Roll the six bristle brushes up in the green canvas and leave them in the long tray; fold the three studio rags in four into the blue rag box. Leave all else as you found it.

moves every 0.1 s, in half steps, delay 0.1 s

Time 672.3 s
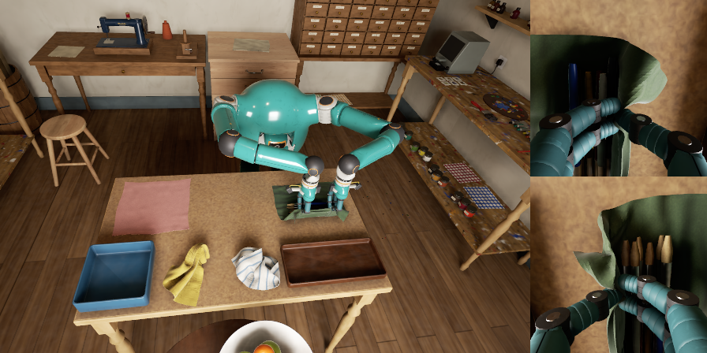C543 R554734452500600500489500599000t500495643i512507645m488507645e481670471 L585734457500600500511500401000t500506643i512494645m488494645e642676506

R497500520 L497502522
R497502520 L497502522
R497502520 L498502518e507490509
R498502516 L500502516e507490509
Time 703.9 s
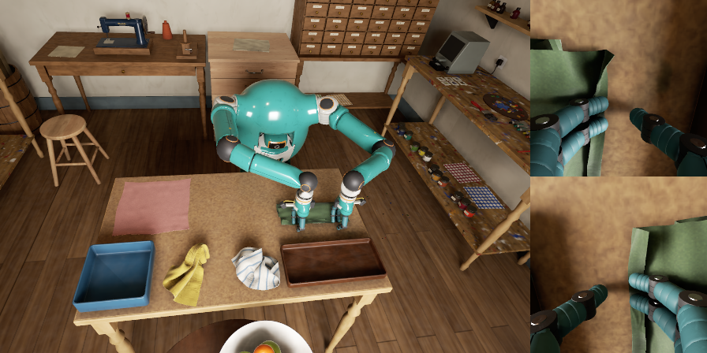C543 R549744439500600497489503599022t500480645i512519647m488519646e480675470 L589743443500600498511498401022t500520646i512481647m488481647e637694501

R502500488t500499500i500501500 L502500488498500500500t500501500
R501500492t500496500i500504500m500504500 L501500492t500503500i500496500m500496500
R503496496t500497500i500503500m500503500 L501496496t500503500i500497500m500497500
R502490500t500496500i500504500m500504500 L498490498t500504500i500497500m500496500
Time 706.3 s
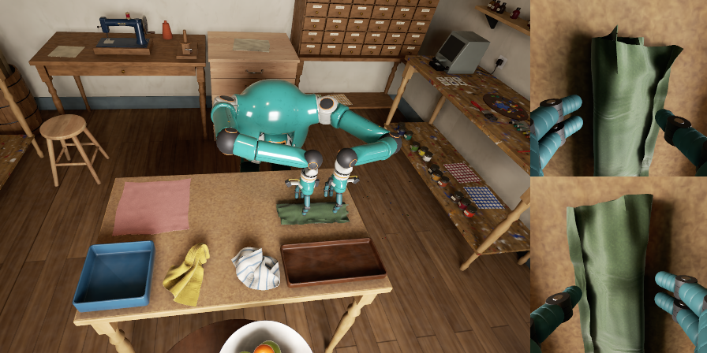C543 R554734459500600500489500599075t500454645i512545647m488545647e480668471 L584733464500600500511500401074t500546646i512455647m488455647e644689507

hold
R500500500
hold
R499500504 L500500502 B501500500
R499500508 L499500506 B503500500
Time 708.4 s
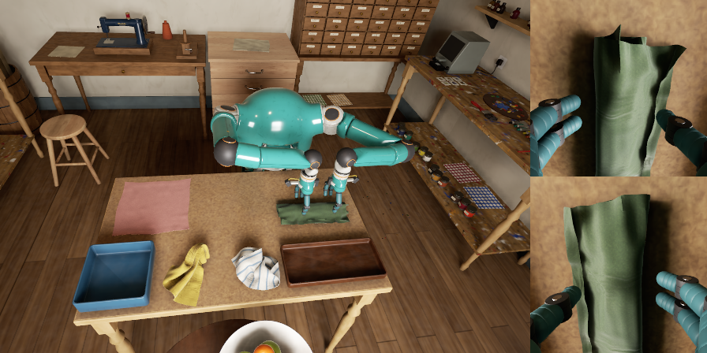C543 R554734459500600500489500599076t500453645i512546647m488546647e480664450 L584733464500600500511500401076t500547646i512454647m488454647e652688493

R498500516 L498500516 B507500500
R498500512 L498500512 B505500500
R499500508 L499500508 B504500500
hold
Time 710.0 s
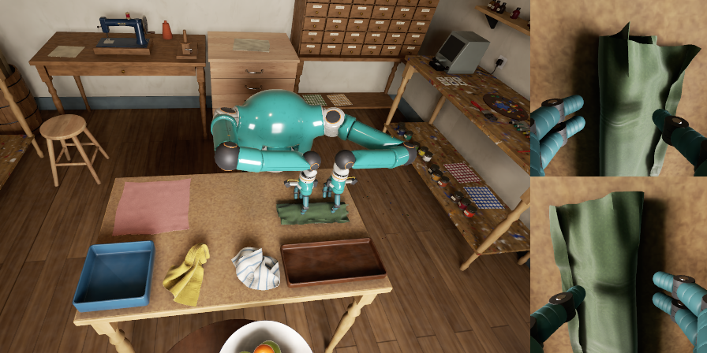C543 R554738462500600501489499599066t500459646i512542647m488542647e481666447 L584738466499600501511501401066t500541645i512458647m488459647e654690492

R501516492t500495500i500504500m500503500 L501516492t500504500i500498500m500497500
R501516492t500496500i500503500m500503500 L503516492t500505501i500496500m500495500
R501516492t500496500i500504500m500504500 L501516494t500504500
R501514494t500496500m500504500 L501514494498500500500t500504500i500495500m500495500
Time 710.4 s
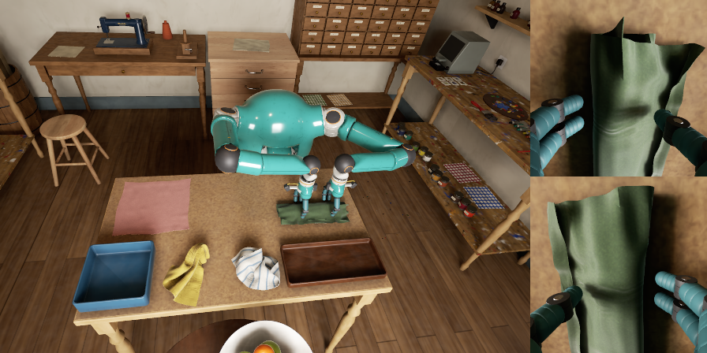C543 R554742460500600501489499599075t500454646i512545647m488545647e481668447 L584741464499600501511501401074t500546646i512455647m488455647e654692492

R501514496498500500500t500498500i500502500m500502500 L501512496t500502500i500498500m500498500
R500512498 L500512498498500500500t500501500
R500510500498500500500t500502500 L500510500t500499500i500501500m500501500
R500508500498500500500t500501500i500499500m500499500 L500508500498500500500t500499500
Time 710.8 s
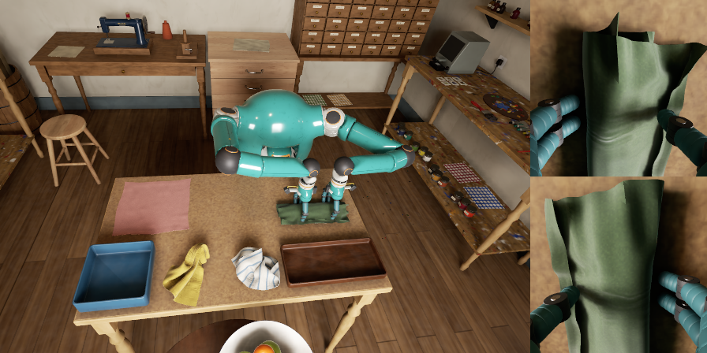C543 R554744459500600500489500599078t500452646i512547647m488547647e481669447 L584744464500600500511500401078t500548646i512453647m488453647e654693492

R500506500498500500500 L500506500
R500504500 L500504500498500500500
Rm500499500
Ri500499500m500499500
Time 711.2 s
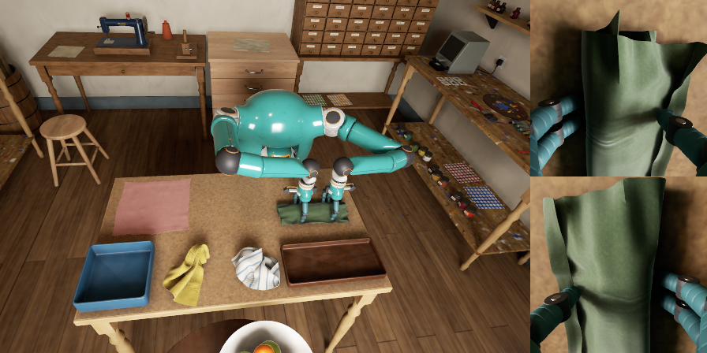C543 R554745460500600499489501599077t500453646i512547647m488547646e482669447 L584745464500600499511499401076t500547646i512454647m488454647e654693492

hold
Rt500503500i500497500m500497500 Lt500498500i500502500m500502500
L500502498t500497500m500503500
R501502496t500507500i500494500m500494500 L501502496t500493500i500505500m500505500
Rt500510500i500491500m500491500 Lt500490499i500509499m500508499
R501504496 L501502496i500509500m500507500
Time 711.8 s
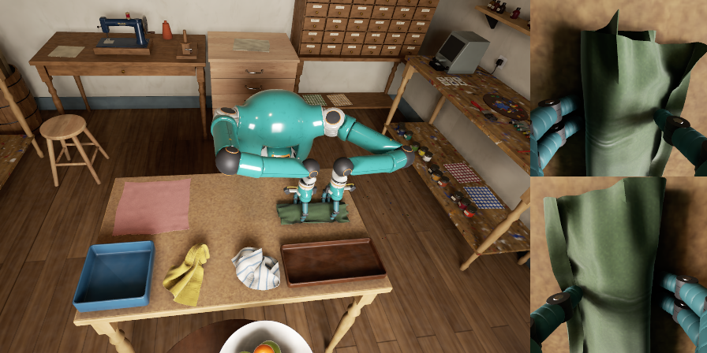C543 R554745459500600499489501599071t500456646i512544646m488544646e482669447 L584745464500600499511499401070t500543646i512455647m488457647e654693492

R501504496498500500500t500510499i500490500m500490500 L501500496t500490499i500511500m500509500
R501504496t500508499 L501500496t500492500i500509500m500508500
Rt500509498i500490499m500490499 Lt500494500i500508500
R499504494t500507499i500491499 L501502496m500507500
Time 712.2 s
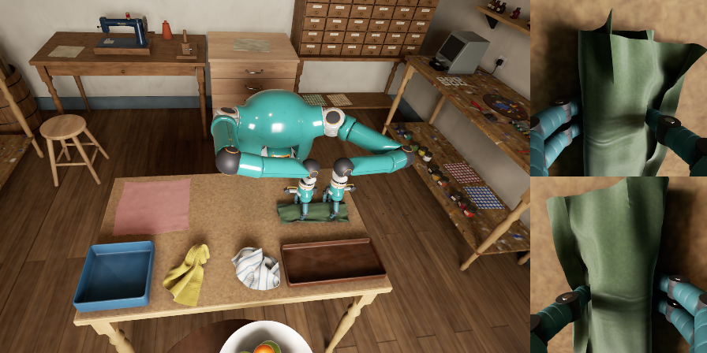C543 R554745459500600499489501599055t500465645i512537646m488537646e482669447 L584745463500600499511499401053t500534645i512465646m488464647e654693492

Rt500505499i500493499 L501502496t500497500m500505500
R501504494t500506500i500493500 L501502496t500496499m500506499
Rt500510498i500491499m500491499 L501502496498500500500t500493499i500507499m500508499
R501502496i500490499m500490499 L501502496t500491499i500508499m500509499
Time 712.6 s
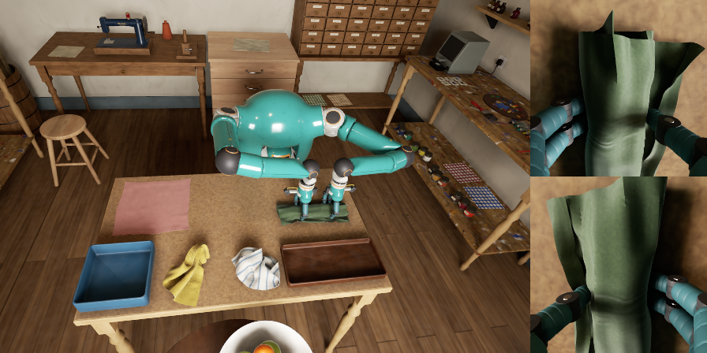C543 R554745458500600499489501599053t500465645i512535646m488535646e481669447 L584744462500600498511498401053t500535645i512466647m488465647e653693492

R501504494t500510498 Lt500489498i500509499m500510499
L501502496t500489498i500509499
Rt500510498 Lt500489498i500510499m500511499
R501504496
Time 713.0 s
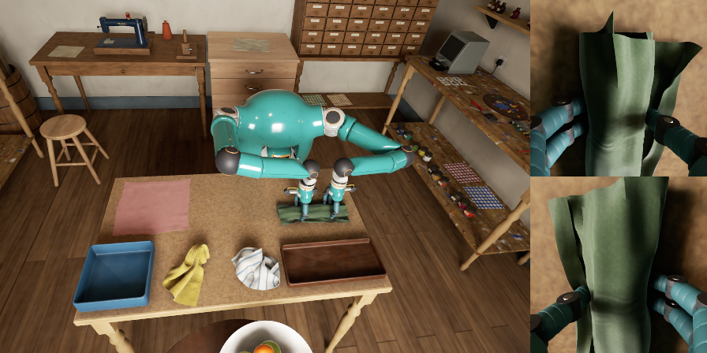C543 R554745458500600499489501599052t500466645i512535646m488535646e481669447 L584744462500600498511498401051t500534645i512466646m488466647e653693492

Lm500511498
Lt500489498
hold
R501504496
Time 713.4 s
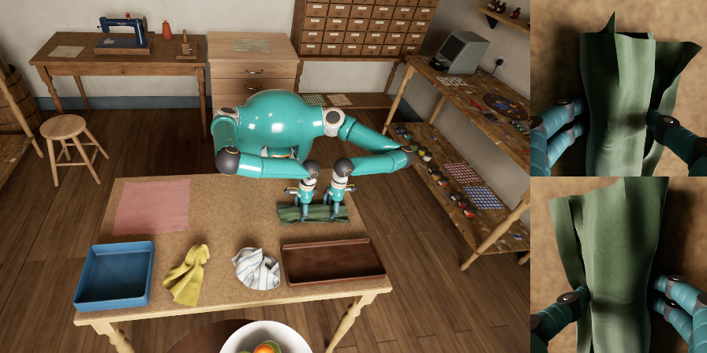C543 R554745458500600499489501599052t500466645i512535646m488535646e481669447 L584744462500600498511498401050t500534645i512467647m488466647e653693492

hold
L501502496
hold
hold
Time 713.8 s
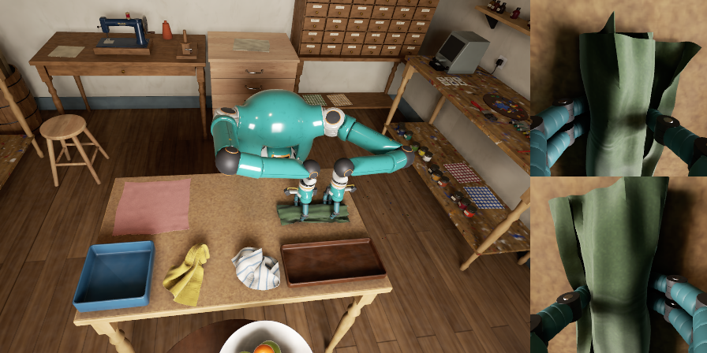C543 R554745458500600499489501599052t500466645i512535646m488535646e481669447 L584744462500600498511498401050t500534645i512467647m488466646e653693492

hold
hold
hold
hold
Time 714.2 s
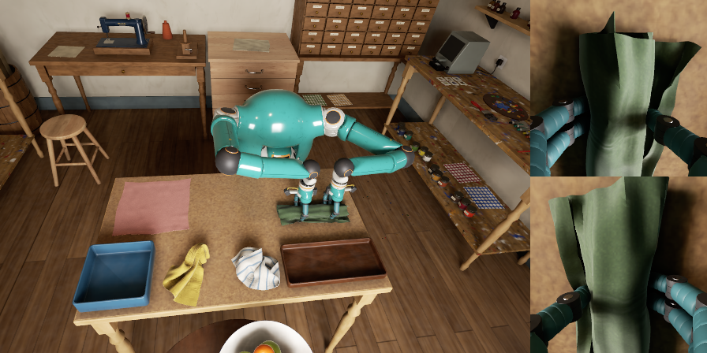C543 R554745458500600499489501599052t500466645i512535646m488535646e481669447 L584744462500600498511498401050t500534645i512467647m488466646e653693492

hold
hold
hold
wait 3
R501500496 L500500498
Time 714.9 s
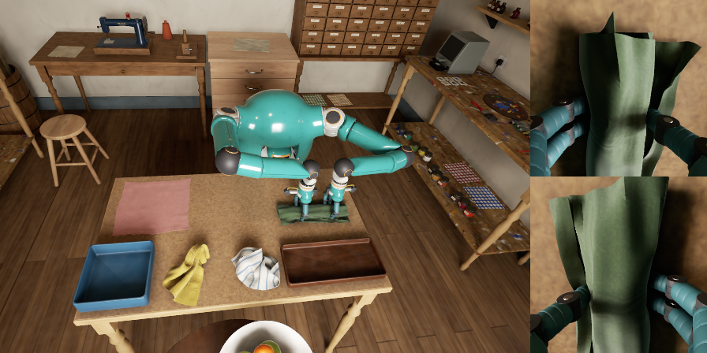C543 R554745458500600499489501599052t500466645i512535646m488534646e481669447 L584744462500600498511498401050t500534645i512467647m488466646e653693492

R501498496 L500498498
R500494498 L500494498
R500492498t500511498 L500492498
R500490498498500500500i500490499m500491499 L500490500t500488497i500510498
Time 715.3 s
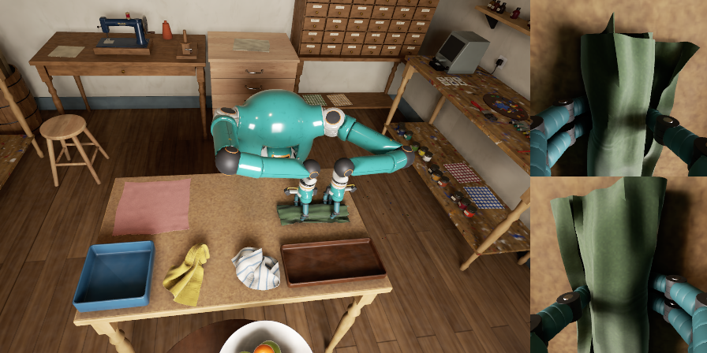C543 R554744457500600499489501599051t500466645i512534646m488533646e481669447 L584744461500600498511498401049t500533645i512467647m488468646e653693491

R500492500t500509499i500492499m500492499 L500490500t500490498i500508498m500508499
R500494500t500508499i500492499m500492499 L500492500t500492499i500507499m500508500
R500496500t500506500i500494500m500495500 L500496500t500493499i500506499m500508499
Rt500502500i500496500m500497500 Lt500497500i500504500m500505500
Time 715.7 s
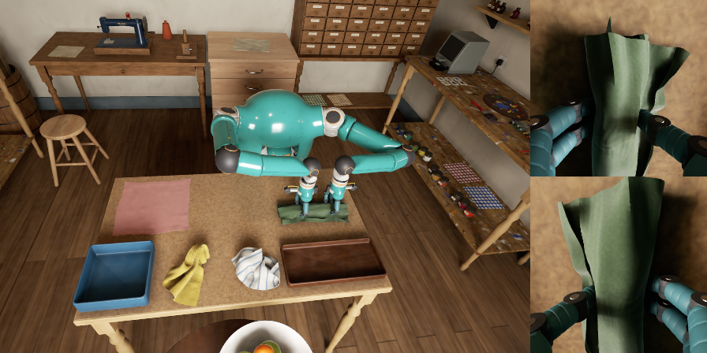C543 R554742457501600498489502599036t500474644i512527646m488526645e481668447 L584741461500600498511498401030t500522643i512477645m488476645e653692491

Rt500503500 Lt500499501i500502501m500503500
Ri500496500m500497500
Lt500499500
Lt500499500i500502500m500503500
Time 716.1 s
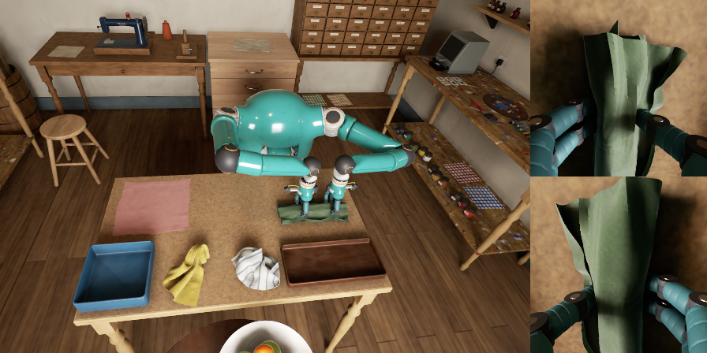C543 R554741457500600498489502599037t500473645i512527647m488526646e481667447 L584741461500600498511498401030t500523645i512477646m488476646e653692491

Ri500495499 Lt500499500
Rt500505499 Lt500499500i500501500m500502500
Lt500499500
hold
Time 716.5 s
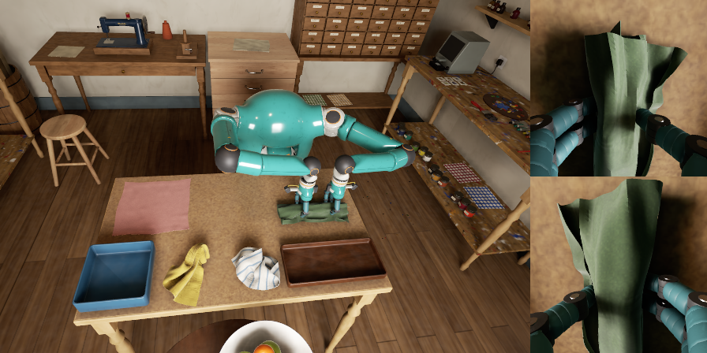C543 R554741457501600498489502599038t500472645i512528647m488526646e481667447 L584741462500600498511498401032t500524645i512476647m488475647e653692491

Lt500499500
Lt500499500
hold
hold
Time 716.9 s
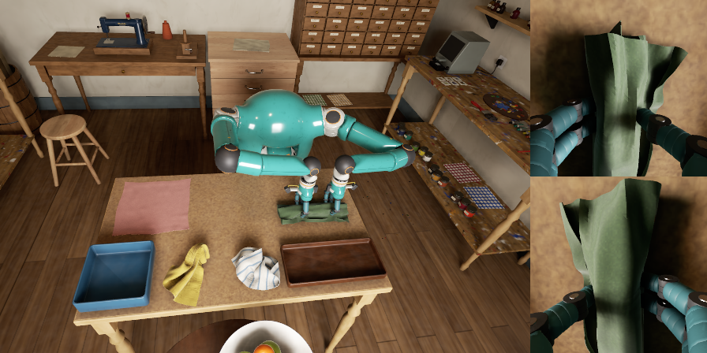C543 R554741457501600498489502599039t500471646i512528647m488527646e481667447 L584741461500600498511498401034t500526646i512475647m488474647e653692491

Rm500495499
Li500502500
hold
hold
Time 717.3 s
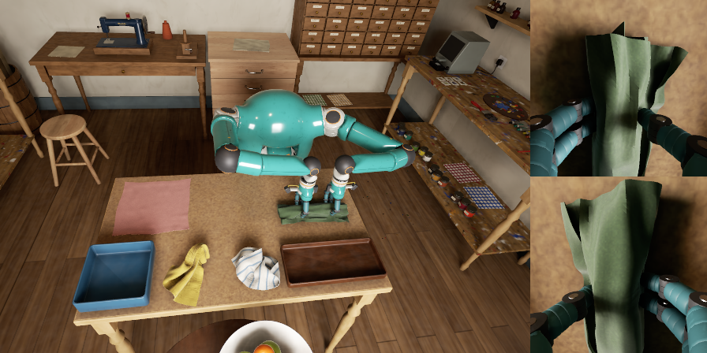C543 R554741457501600498489502599041t500470646i512529647m488527646e481667447 L584741461500600498511498401035t500527646i512475647m488474647e653692491

Lm500503499
hold
hold
hold
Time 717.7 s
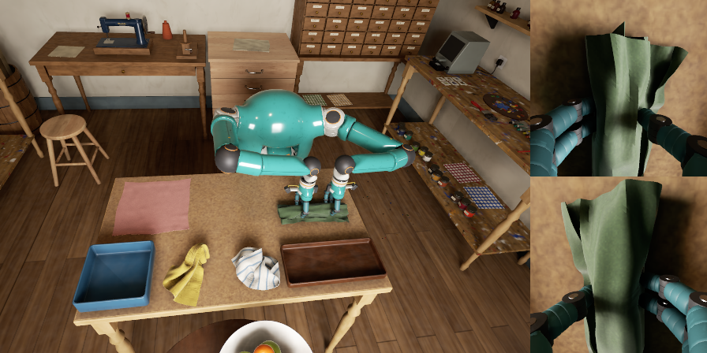C543 R554741457501600498489502599041t500470646i512529647m488527646e481667447 L584741461500600498511498401035t500527646i512475647m488474647e653692491

Li500502499
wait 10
Lt500497499i500503499m500504499
Lt500493498i500506499m500507499
hold
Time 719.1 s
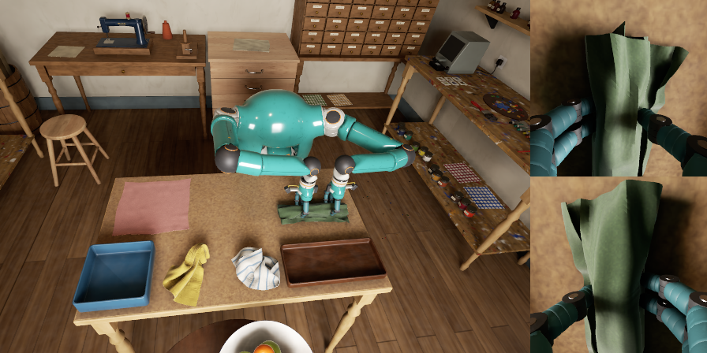C543 R554741457501600498489502599040t500470646i512529647m488527646e481667447 L584741461500600497511498401035t500527646i512475647m488474647e653692491

R500504498 L500502498
R500502498
R500500498 L500500498
R500498498 L500498498
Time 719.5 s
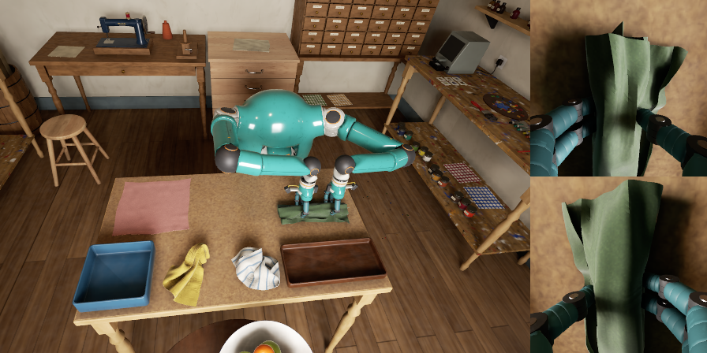C543 R554741457501600498489502599040t500471646i512528647m488527646e481667447 L584741461500600498511498401033t500525645i512476647m488475647e653692491

R501496496 L501496496
R501494496 L501492496t500495499i500504499
R501492496 L501492496i500503499m500505499
R501494496t500504499i500495499m500496500 L500494498t500496499i500503499m500504499
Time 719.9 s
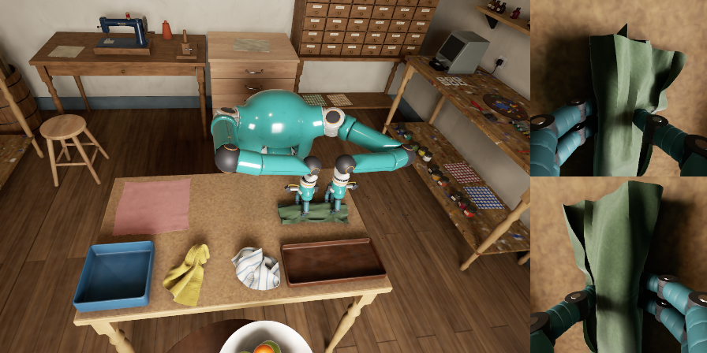C543 R554740457500600498489502599035t500474645i512527647m488525646e481667447 L584739461500600498511498401025t500521644i512480646m488479646e653691491

R500496498t500505499i500495499m500496499 L500496500t500496499i500504499m500505499
Rt500505499i500495499m500496499 Lt500496499i500504499m500504499
Rt500505499i500495499m500495499 Lt500496499i500504499m500504499
Rt500505499i500495499m500495499 Lt500495499i500504499m500504499
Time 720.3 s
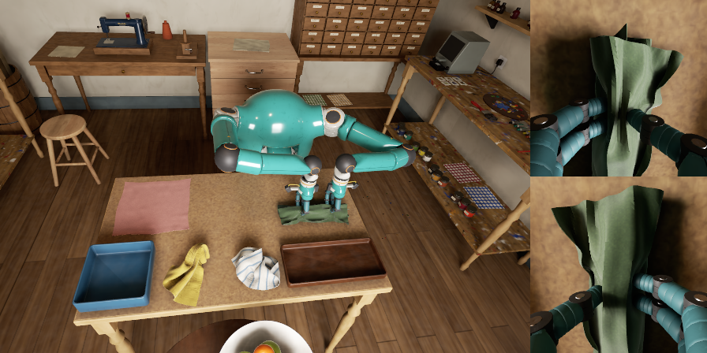C543 R554739456500600498489502599024t500479644i512521645m488521645e481666447 L584738461500600498511498401016t500517643i512483645m488483645e653691491

Rt500506498i500495499m500495499 Lt500495499i500504499m500504499
Rt500506498i500495499m500495499 Lt500495499i500504499m500505499
Rt500505499i500495499m500495499 Li500504500
R500500502m500496500 Lt500499500i500502500m500502500
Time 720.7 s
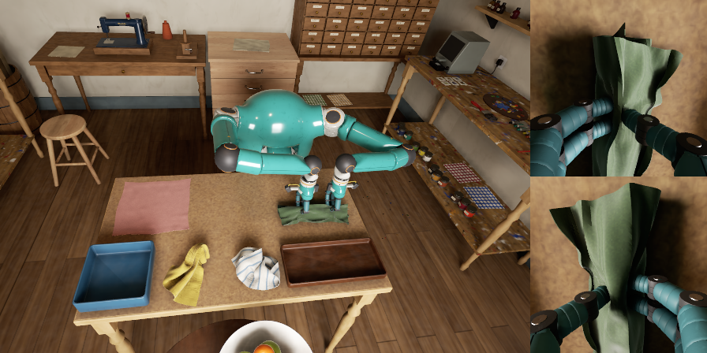C543 R554739456500600498489502599013t500486642i512516644m488516644e481666447 L584738461500600498511498401007t500511642i512487644m488488644e653691491

Ri500498500 Lt500501501i500500501m500500501
Rt500499501i500500501m500500501 Lt500503502i500499501m500499501
Rt500498502m500501501 Lt500503502i500498501m500498501
Rt500497502i500502501 Lt500503502i500498501m500498501
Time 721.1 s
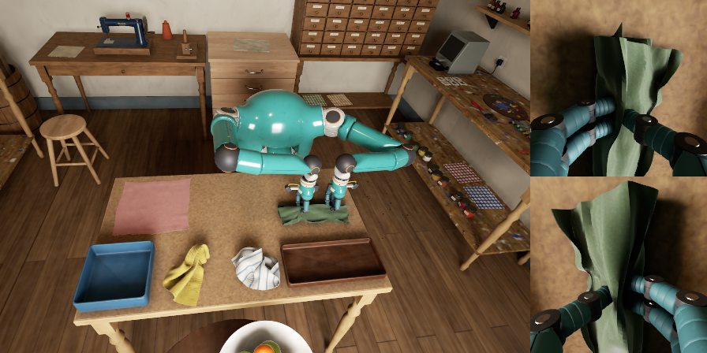C543 R554739457500600498489502599008t500488642i512513644m488513645e481666447 L584738461500600498511498401005t500511643i512489645m488489645e653691491

Rt500497502i500501501m500501501
Ri500501501 Lt500502501
Rt500498501i500501501m500501501 Li500499501
hold
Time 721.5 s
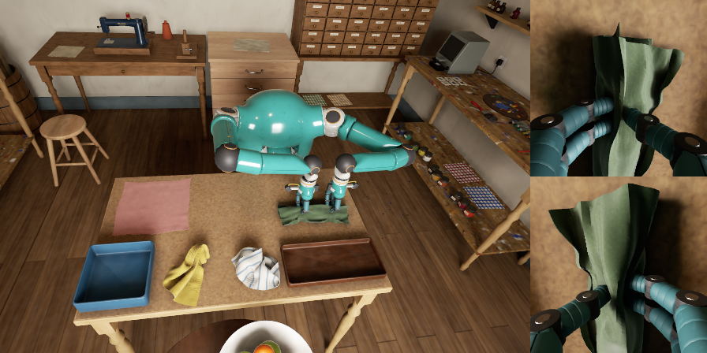C543 R554739457500600498489502599013t500485644i512514646m488514646e481666447 L584738461500600498511498401009t500514645i512487646m488487646e653691491

hold
R500502500
hold
R500502500502500500500t500499500i500501500m500501500 L500502500502500500500t500501500i500499500m500499500
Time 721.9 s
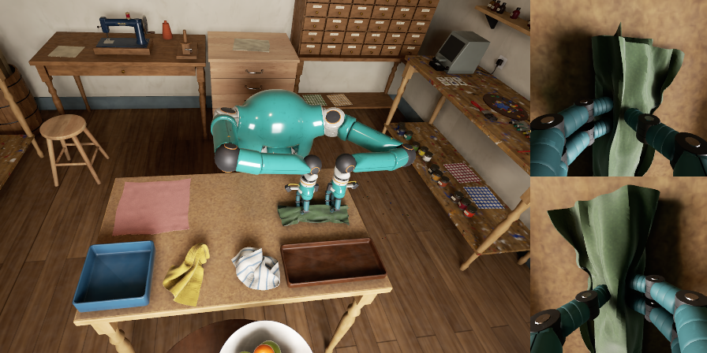C543 R554739457500600498489502599014t500484645i512515646m488515646e481666447 L584738461500600498511498401011t500514645i512487646m488487646e653691491

R500504500504500501500 L500504500504500501500i500501500
R500504500506500501500 L500506500506500501500t500501501i500499501m500499501
R500506500506500501500t500499501 L500506500506500501500
R500504500 Lt500496499i500502499m500501500
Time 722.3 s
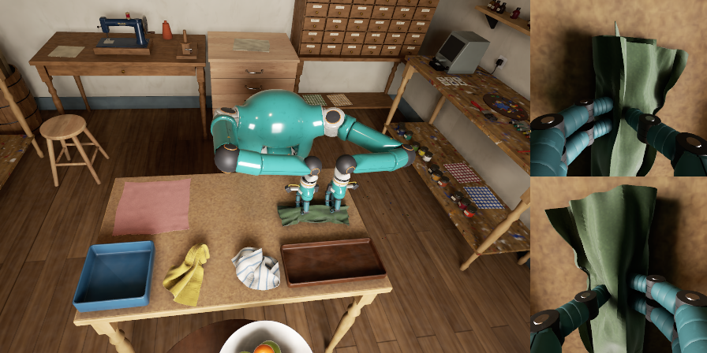C543 R554739457500600500489500599016t500483645i512516646m488516646e481667447 L584739461500600500511500401012t500515645i512486646m488487646e653691490

Rt500503499i500497499m500497499 Lt500494498i500505498m500504499
Rt500506498i500496499m500495499 Lt500495498m500503499
Rt500511496i500492498m500491497 Lt500494498i500505499m500505499
Rt500515494i500489496m500488496 Lt500493497i500506498m500506498
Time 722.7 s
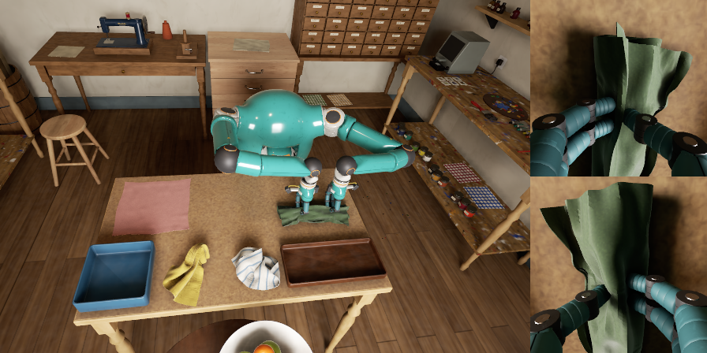C543 R554740457500600502489498599014t500484645i512515646m488515646e481668447 L584739461499600502511502401004t500510644i512490645m488489645e653691490

Rt500515493i500488495m500487495 Lt500489495i500509497m500509497
Rt500515493 Lt500490496i500509497m500509497
R500502500t500510496i500491497m500491497 Lt500491496i500508497m500507498
Rt500502500i500497500m500496499 Lm500507498
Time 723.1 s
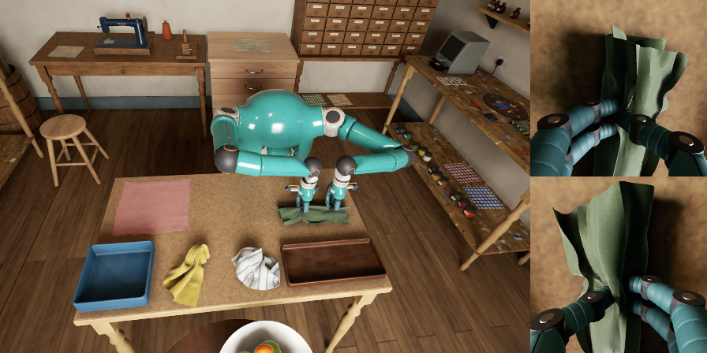C543 R554739457500600501489499599000t500493641i512509644m488509644e481667447 L584739461499600502511502401000t500506642i512494644m488494644e653691490

Ri500498500m500497499 Li500509496
Rt500499502i500500501m500499501 Lt500490495m500508497
Rt500500501i500499500m500499500
Rt500501500i500498500m500498500
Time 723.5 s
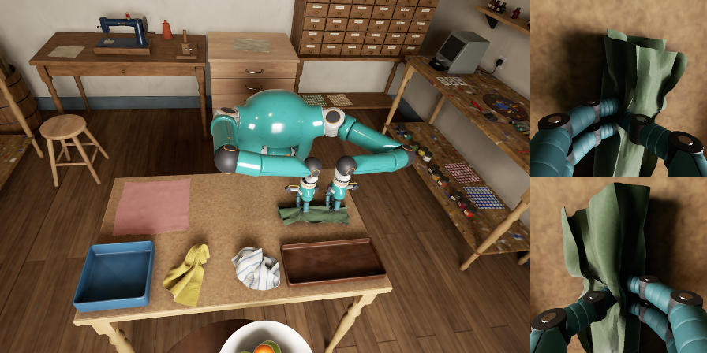C543 R554739457500600502489498599000t500493642i512508644m488508644e481668447 L584739461499600502511502401000t500506642i512494645m488494644e653691490

Rt500503499i500496499m500496499
Rt500504499i500495499m500495499
Rt500505498m500495498
Rt500506498i500494498m500494498
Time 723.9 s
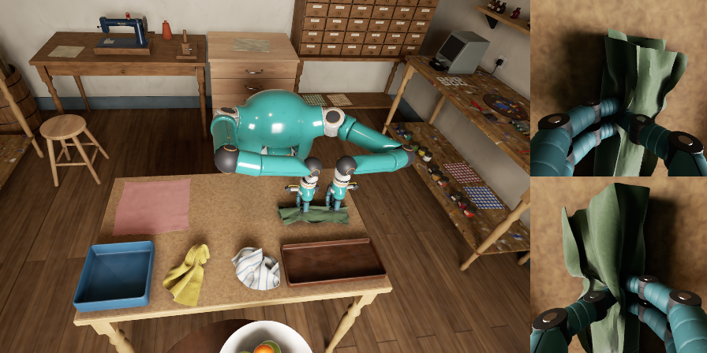C543 R554739457500600502489498599000t500493642i512508645m488508645e481667447 L584739461499600502511502401000t500506642i512494645m488495644e653691490

Rt500507497i500493497m500493497
Rt500508497m500492497
R500502498t500508496i500492497 L500502500
R500500498t500509496i500491497m500491497 L500498500
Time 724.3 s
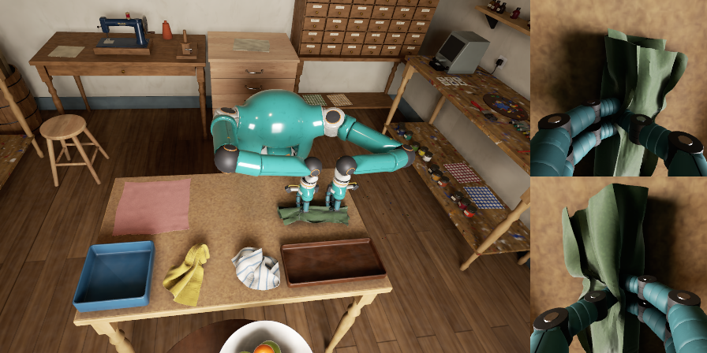C543 R554739457500600502489498599000t500494643i512507645m488507645e481667447 L584739461499600502511502401000t500506642i512494645m488495644e653691490

R500496498t500510495m500490496 L500494498
R500492498i500490496 L500490498
R500490500t500511495m500490496 L500488498
R500488500 L500488498
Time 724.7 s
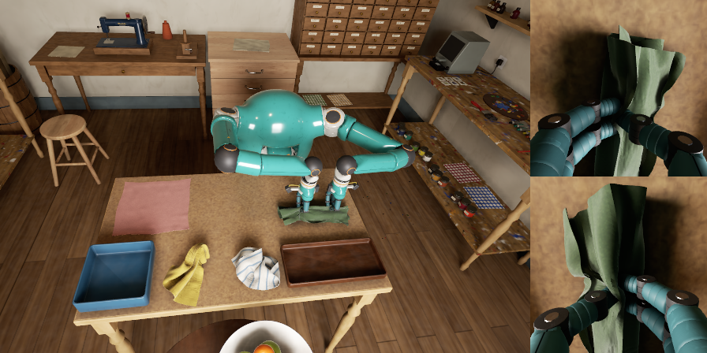C543 R554738456500600502489498599000t500494643i512507645m488506645e481667447 L584738460499600502511502401000t500505642i512494645m488495644e652691490

R500488500 L500490498
R500492498i500490496 L500492498
R500496498 L500494500
R500498500t500512494
